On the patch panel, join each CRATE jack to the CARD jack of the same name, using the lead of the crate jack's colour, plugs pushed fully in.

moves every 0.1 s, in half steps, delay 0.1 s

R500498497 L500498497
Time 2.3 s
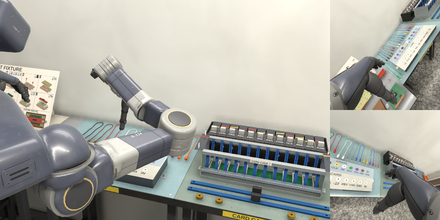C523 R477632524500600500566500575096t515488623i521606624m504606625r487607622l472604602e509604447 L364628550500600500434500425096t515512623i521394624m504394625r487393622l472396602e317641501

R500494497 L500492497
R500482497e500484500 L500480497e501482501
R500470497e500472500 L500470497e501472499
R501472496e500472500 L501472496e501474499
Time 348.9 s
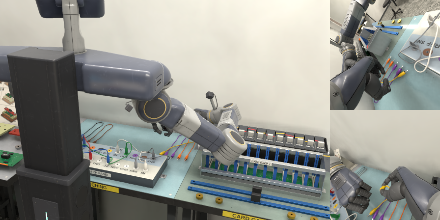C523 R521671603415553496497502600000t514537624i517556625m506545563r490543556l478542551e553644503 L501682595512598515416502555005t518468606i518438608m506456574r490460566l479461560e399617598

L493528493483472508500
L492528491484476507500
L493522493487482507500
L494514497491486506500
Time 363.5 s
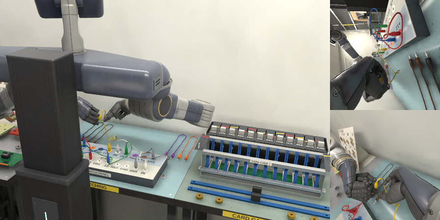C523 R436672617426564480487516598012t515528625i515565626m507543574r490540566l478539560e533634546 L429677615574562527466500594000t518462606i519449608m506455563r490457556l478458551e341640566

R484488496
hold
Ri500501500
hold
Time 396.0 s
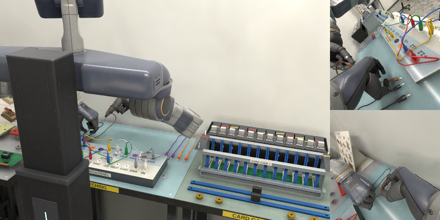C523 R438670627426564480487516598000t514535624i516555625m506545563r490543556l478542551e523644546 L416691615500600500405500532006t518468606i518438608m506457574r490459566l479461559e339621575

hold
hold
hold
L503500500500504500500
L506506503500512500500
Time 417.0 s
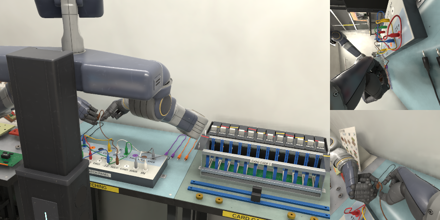C523 R432671617426563479486516598012t515527624i515566625m507543574r490541566l478539559e527643544 L427677616574562527466500594000t518462606i519449608m506455563r489457556l478458551e341639565

hold
Rt501501500
Rt501501501
hold
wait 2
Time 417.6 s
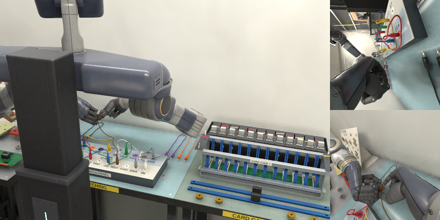C523 R430670617426564479486516598012t515528625i515566625m507543574r490541566l478539559e526643544 L427677616574562527466500594000t518462606i519449608m506455563r489457556l478458551e341639565

hold
R499496496t500500499e501492504
R496494496
R497494497
hold
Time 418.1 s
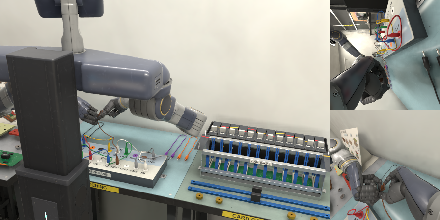C523 R430670617425563479486516598012t515528624i515566625m507543574r490541566l478539559e526642545 L427677616574562527466500594000t518462606i519449608m506455563r489457556l478458551e341639565

hold
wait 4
R500500497t500504500i500496500
hold
Rt500504500i500496500
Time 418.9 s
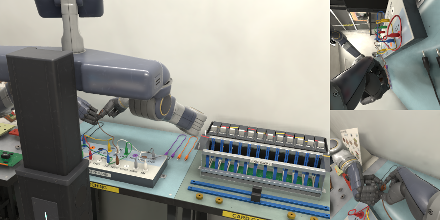C523 R429670617426564479486516598010t515529624i515564625m507543574r490541566l478539559e526642545 L427677616574562527466500594000t518462606i519449608m506455563r489457556l478458551e341639565

R501498499t500504500i500496500
Rt500504500i500496500
Rt500504500i500496500
Rt500502499
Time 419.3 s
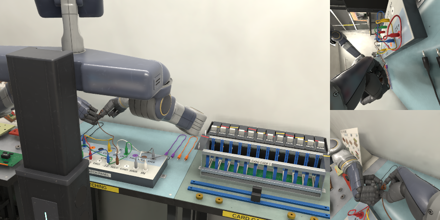C523 R429670617426563479486516598003t515533624i516560625m507543574r490541566l478539559e526642545 L427677616574562527466500594000t518462606i519449608m506455563r489457556l478458551e341639565

Rt501510497i502489497m500500498r500500499l501500499
Rt503520493i504480492m500500497r500500497l501500497
Rt503525490i505475488m500500497
Rm500500497r500500497
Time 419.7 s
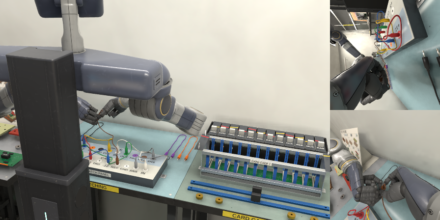C523 R429670617426564479486516598000t515536624i518557625m507543572r490541564l479539558e526642545 L427677616574562527466500594000t518462606i519449608m506455563r489457556l478458551e341639565

Rt503522491i503478490m500500497r500500497l501501497
Rt503521492i504479491m500500497
Rt503520492i504480491m500500497r500500497
Rt503518494i504482493m500500497r500501497l500500498
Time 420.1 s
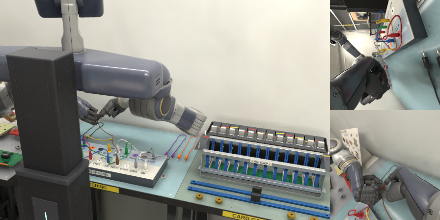C523 R429670617426563479486516598000t514536624i516556625m507544568r490540561l479540555e526642545 L427677616574562527466500594000t518462606i519449608m506455563r489457556l478458551e341639565

Rt502515495i503485494m500500497l500500498
Rt502513496i502487495m500500497r500501497l500500498
Rt501511497i498488496m500500497l500501498
Rt502510497i500490496m500501498r500501498
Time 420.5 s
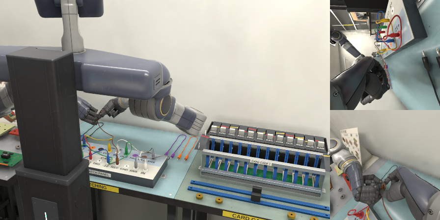C523 R430670617426564479486516598000t514536624i517557625m507544565r490541558l479540552e526642545 L427677616574562527466500594000t518462606i519449608m506455563r489457556l478458551e341639565

Rt502509498i501491497
Rt501507498i501493498r499501499l500501500
Rt502512496i502488496m500500501r499500501l500500501
Rt503521492i504479491m500500502
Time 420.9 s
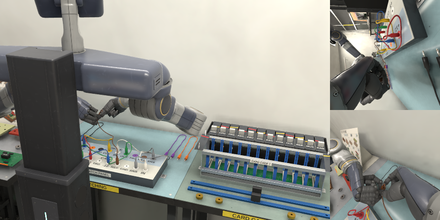C523 R430670617426563479486516598000t514536624i516557626m507545563r490542556l478541551e526642545 L427677616574562527466500594000t518462606i519449608m506455563r489457556l478458551e341639565

Rt503525489i504474488m500500501r500500501
Rm500500499r500501499l500501500
Ri505475488l500501499
hold
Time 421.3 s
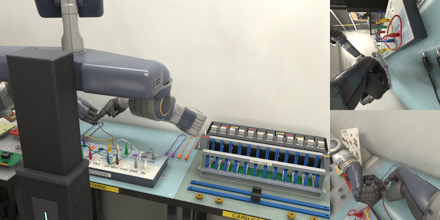C523 R429670617426564479486516598000t514537624i517557626m507544564r490542557l478541552e526642545 L427677616574562527466500594000t518462606i519449608m506455563r489457556l478458551e341639565

Rt504524490m500501499
hold
hold
Rt504528488i505472486 Lt500495498i501504497m500501501l501501500
Rt505528487 Lt500499499i500498499m500501504r500500503l501502502
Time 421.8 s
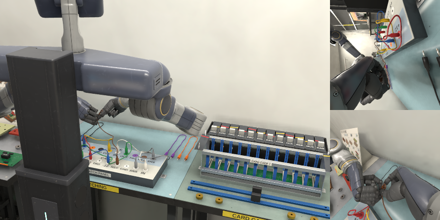C523 R429670617426563479486516598000t514537624i516557625m507545563r490543556l478542551e526642545 L427677616574562527466500594000t518462606i519449608m506455563r489457556l478458551e341639565

Ri506471485 Lt500504500i499492499m500501508r501503506l501502506
Rt505528487i505471485 Lt500506500i499490500m500501509r500502506l501502507
Lr500501503
Lr500500502l500501504
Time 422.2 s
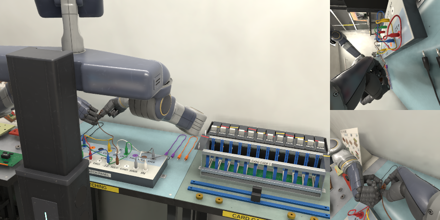C523 R430670617426564479486516598000t514537624i516557625m507545563r490543556l478542551e526642545 L427677616574562527466500594001t518465606i519443607m506456570r490460561l479460556e341639565

Lm500500502r500500502l500500502
hold
Lr500500502
Lr500500502
L496494496
L483484491
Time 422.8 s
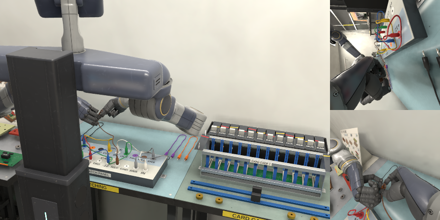C523 R430670617426564479486516598000t514537624i516557625m507545563r490543556l478542551e526642545 L427677616574562527466500594005t518468606i518438608m506457574r490460565l478461560e341639565

L472470486
L463456483
L463452483e475478486
L472460486e480478491
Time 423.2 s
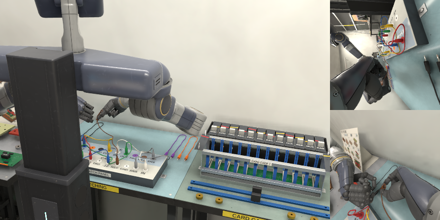C523 R429670617426564479486516598000t514537624i516557625m507545563r490543556l478542551e526642545 L422671613574562527466500594005t518468606i518438608m506457574r490460566l479461560e337637562

L483476491
hold
hold
L503498497
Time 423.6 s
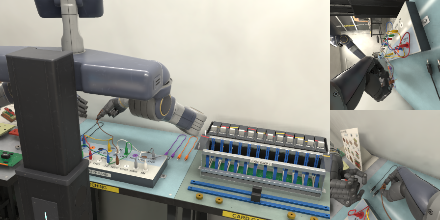C523 R430670617426564479486516598000t514537624i516557625m507545563r490543556l478542551e526642545 L417665612574562527466500594005t518468606i518438608m506457574r490460566l479461560e334634560

hold
hold
hold
R509484489501500496500
R518468479506498492500 L503500497
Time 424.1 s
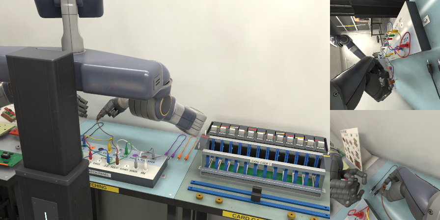C523 R430669617426564479486516598000t514537624i516557625m507545563r490543556l478542551e526642545 L417665612574562527466500594005t518468606i518438608m506457574r490460566l479461560e334634560

R534452466509496486500 L510500496497496506500
R548446452509496480500e550464487 L520498494494490511500
R561460439509498480500e558472471 L530498493491484517500
R570480431509496483500e560486452 L537500492489480523500
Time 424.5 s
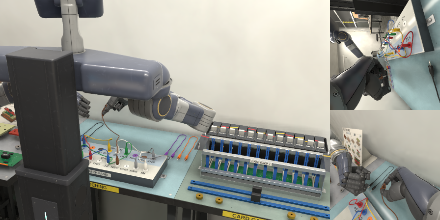C523 R438660609435573482486511598000t514537624i516557625m507545563r490543556l478542551e534637543 L420666612569567529461501592005t518468606i518438608m506457574r490460566l479461560e334633561

R572492428507496484500e560494441 L541502490486476525500
R574496427507496484500e555498434 L542504492484476527500
R571498427507496484500e551496429 L542504492484476524500
R571500427507496484500e548492424 L545506492483474523500
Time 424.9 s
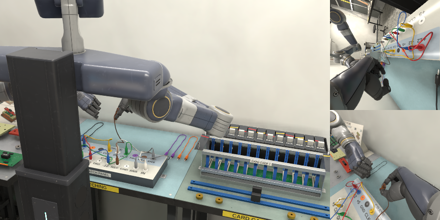C523 R454658594444582486485507599000t514537624i516557625m507545563r490543556l478542551e547635531 L428667610549581531446501584005t518468606i518438608m506457574r490460566l479461560e335627566

R572500428507496484500e546490418 L545508492483474523500
R572498428506496486500e540490412 L544510490482474521500
R571498427504496484500e534486407 L544512490480474520500
R570502428506496483500e527486400 L545516492480474520500
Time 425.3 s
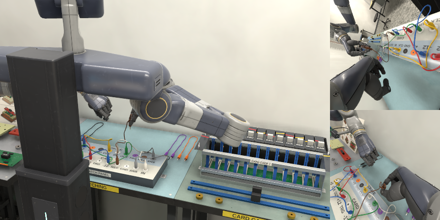C523 R470659579454588490484503599000t514537624i516557625m507545563r490543556l478542551e557633512 L437670609529592526430502571005t518468606i518438608m506457574r490460566l479461560e340620576

R561516437506496486500e516494400 L547520493480474517500
R548534452504498490500e503506410 L548522492482472515500
R527554473e492518438 L548526492480470514500
R509568489e486526463 L548528492479470513500
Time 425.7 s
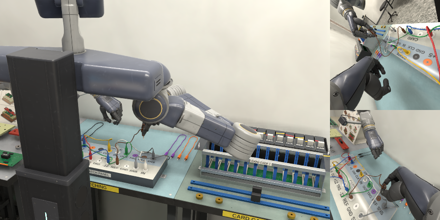C523 R483664567462592493483501598000t514537624i516557625m507545563r490543556l478542551e560632490 L447675607512598516417501555005t518468606i518438608m506457574r490460566l479461560e350616585

R500568497 L548532492480470511500
R500560500 L545530492483472508500
R499544499 L535524493486478506500e537502517
R499528499501500499500 L524514496490484504500
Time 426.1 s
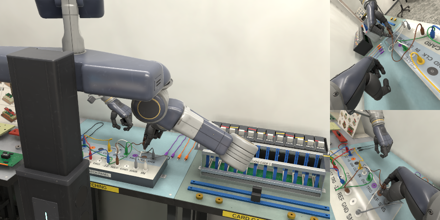C523 R483678566462592492482501598000t514537624i516557625m507545563r490543556l478542551e557638484 L457682605502600503407501536005t518468606i518438608m506457574r490460566l479461560e360616591

R499514499 L511506494
L503502497500498500500
hold
L499498499
hold
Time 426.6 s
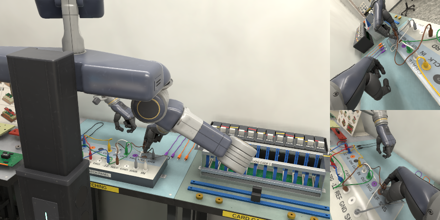C523 R483681566463592493482501598000t514537624i516557625m507545563r490543556l478542551e556640482 L459684604500600500405500531005t518468606i518438608m506457574r490460566l479461560e364616593

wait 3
L496498499
R497498500
hold
R499500499
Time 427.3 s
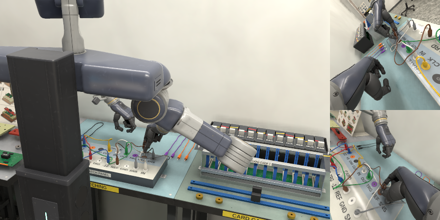C523 R483681567463592493482501598000t514537624i516557625m507545563r490543556l478542551e556640483 L459683604500600500405500531005t518468606i518438608m506457574r490460566l479461560e363616593

hold
hold
R497500497494498503500
R497502497491498506500
R499506499494498503500
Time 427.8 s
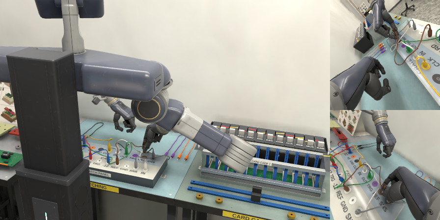C523 R483681566461592490481503598000t514537624i516557625m507545563r490543556l478542551e556640484 L459683604500600500405500531005t518468606i518438608m506457574r490460566l479461560e363616593

R499508499
R499508499
R499508499
R499508499
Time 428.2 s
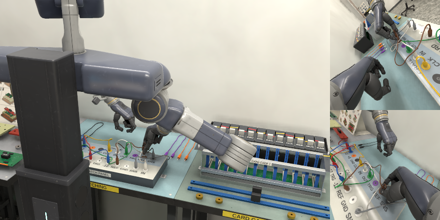C523 R483683566461591488481504598000t514537624i516557625m507545563r490543556l478542551e556640484 L459683604500600500405500531005t518468606i518438608m506457574r490460566l479461560e363616593

R500506497
hold
R501504499
hold
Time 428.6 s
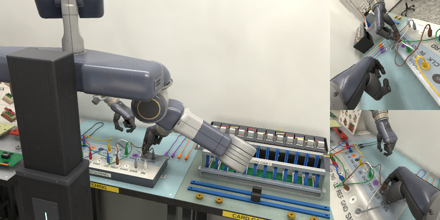C523 R482683566461591488481504598000t514537624i516557625m507545563r490543556l478542551e556640484 L459683604500600500405500531005t518468606i518438608m506457574r490460566l479461560e363616593

hold
R500510497t505532484i506468482
R500516497t505535482i507465480
R500518497i507465479
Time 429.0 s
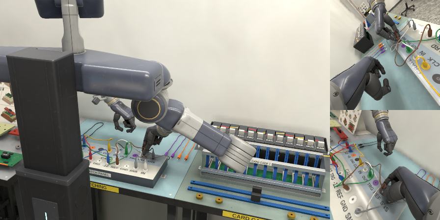C523 R483684566461591488481504598000t514537624i516557625m507545563r490543556l478542551e556640484 L459683604500600500405500531005t518468606i518438608m506457574r490460566l479461560e363616593

R500518497
R500522497i507465479
R501522499 L500500500
R499524499
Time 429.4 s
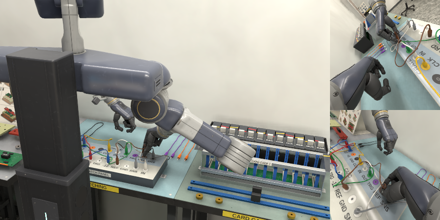C523 R483686566460591489481503598000t514537624i517556625m507545563r490543556l478542551e555641483 L459683604500600500405500531005t518468606i518438608m506457574r490460566l479461560e363616593

R499522499
hold
R500518497
hold
hold
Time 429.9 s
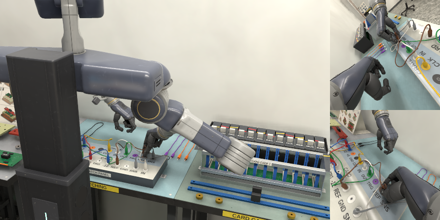C523 R483687566460591489481503598000t514537624i517555625m507545563r490543556l478542551e555641483 L459683604500600500405500531005t518468606i518438608m506457574r490460566l479461560e363616593

R500510497499500499500t505533484i506469483m500499501
R500502497t503517493i502484493m500498504r500500503l500500502
R500502497500500500500t501498499i499503499m499499506r501497505l501497505
Rt501492500i499510500m499499507r500498505l501497508
R499502496t502491501i499512501r500499503l501498506
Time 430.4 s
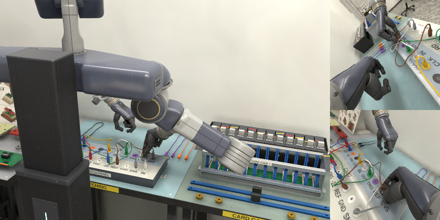C523 R483687566460591489481504598000t514535624i516556625m507544566r490542559l478541553e555641483 L459684605500600500405500531005t518468606i518438608m506457574r490460566l479461560e363616593

Rt501491501i499511501m500500502r500500502
Rt500497501i499504501m500500502r500500502
Ri500499500m500500503r500500502
Ri500498500r500500502
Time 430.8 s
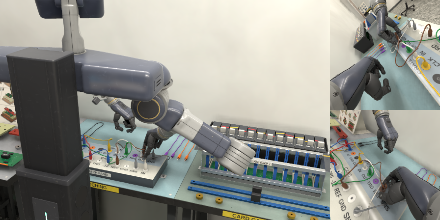C523 R483687566460591489481504598014t515527625i515568626m506543572r490540563l478539559e555641483 L459683604500600500405500531005t518468606i518438608m506457574r490460566l479461560e363616593

R500496500m500500502r500500502 L501500499
R503482500r500500502 L516500493
R508464500m500500501 L534502486
R521444501 L558502479
R535430504e525452503 L576504475e569496519
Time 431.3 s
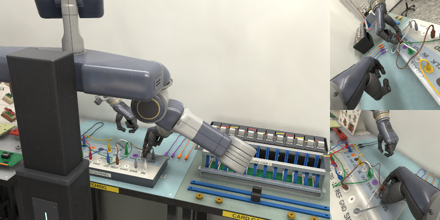C523 R484683566460591489481504598013t515527625i515566626m506543574r490540566l479539559e556639483 L463684603500600500405500531005t518468606i518438608m506457574r490460566l479461560e366616594

R548424506500500497500 L588506472e579494520
R562424506501500496500 L591508472e582500514
R576434506503500494500 L591512469501498499500e588508509
R585448506503500492500 L588516469e588508503
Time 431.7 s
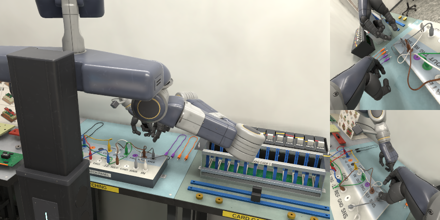C523 R494667568462592489481504598013t515527625i515566626m506543574r490540566l479539559e561628482 L481685598500600499405500532005t518468606i518438608m506457574r490460566l479461560e383616598

R590460503504500487500 L584520471
R593466503506502486500 L576520475
R593466503504502484500 L559516480
R593466503504500484500 L538508487
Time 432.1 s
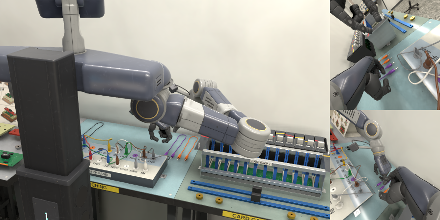C523 R515658569470595493482502598013t515527625i515566626m506543574r490540566l479539559e562621475 L500689592500600500405500531005t518468606i518438608m506457574r490460566l479461560e401618597

R590468503503500486500e503476489 L516504493
R582470503504500487500e503476492 L503500497
R564476502504500490500
R542484500501502493500
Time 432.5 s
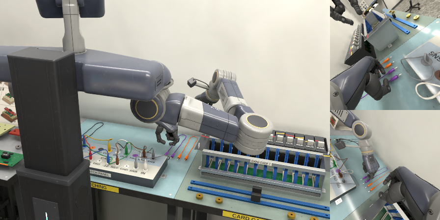C523 R535651570480598496482501598013t515527625i515566626m506543574r490540566l479539559e562616472 L505691590500600500405500531005t518468606i518438608m506457574r490460566l479461560e407620596

R523490500
R504496499500500497500
hold
hold
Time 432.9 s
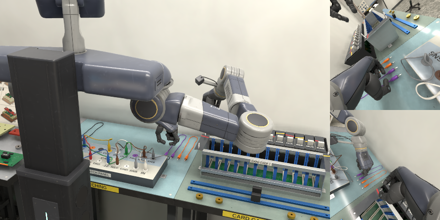C523 R542649570483598497483500599013t515527625i515566626m506543574r490540566l479539559e562615471 L506691590500600500405500531005t518468606i518438608m506457574r490460566l479461560e406620596

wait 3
R496500499
hold
hold
R497498500
hold
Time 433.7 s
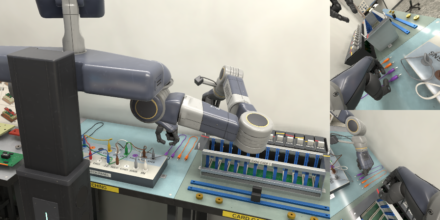C523 R541649570483599497483500598013t515527625i515566626m506543574r490540566l479539559e562615471 L505691590500600500405500531005t518468606i518438608m506457574r490460566l479461560e406620596

L497500497
L493506487499500496500
L489516475497500492500e483512500
L486526466496498487500
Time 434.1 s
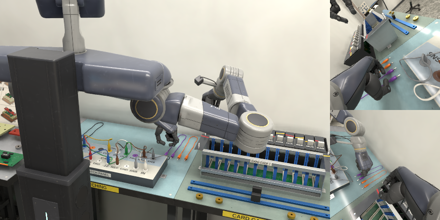C523 R541649570483599497483500598013t515527625i515566626m506543574r490540566l479539559e562615471 L505692588502600499405502531005t518468606i518438608m506457574r490460566l479461560e406621596

L485534462496498487500
L487536473497500492500
L494534489
L499524499
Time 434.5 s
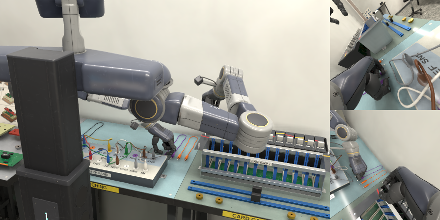C523 R541649570483599497483500598013t515527625i515566626m506543574r490540566l479539559e562615471 L503698582509600497405510530005t518468606i518438608m506457574r490460566l479461560e400627595

L499514499
L499506499
hold
hold
